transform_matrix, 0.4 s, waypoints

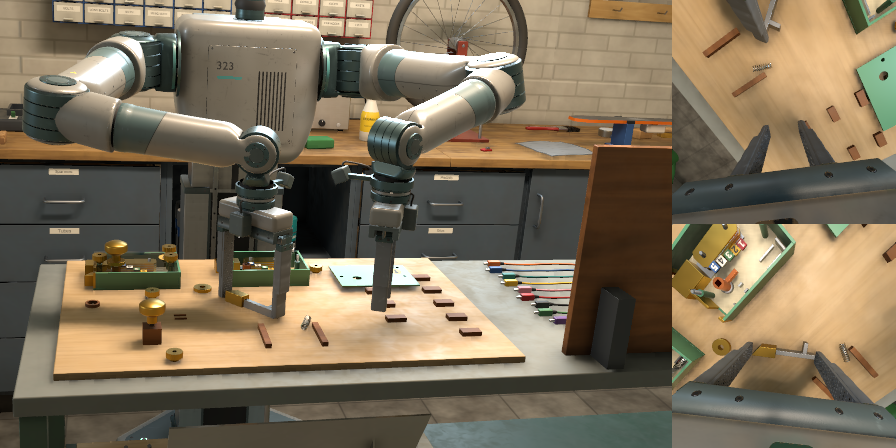R 592 -55 910, 0 0 -100, 79 61 0, 114. L 692 143 950, 0 0 -100, -92 39 0, 52. Base. Camera 2021 -291 1481, -93 24 -28, 23 97 7
right matrix: -0.608 0.794 0.001 0.592 0.794 0.608 0.002 -0.055 0.001 0.002 -1.000 0.910; gripper: 0.114
left matrix: -0.390 -0.921 0.001 0.692 -0.921 0.390 0.001 0.143 -0.001 -0.001 -1.000 0.950; gripper: 0.052
base: 0.000 0.000 0.000

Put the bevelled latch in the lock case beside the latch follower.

right matrix: -0.619 0.785 0.002 0.592 0.785 0.619 -0.002 -0.055 -0.003 0.000 -1.000 0.920; gripper: 0.099
left matrix: -0.390 -0.921 0.001 0.692 -0.921 0.390 0.001 0.143 -0.002 0.000 -1.000 0.950
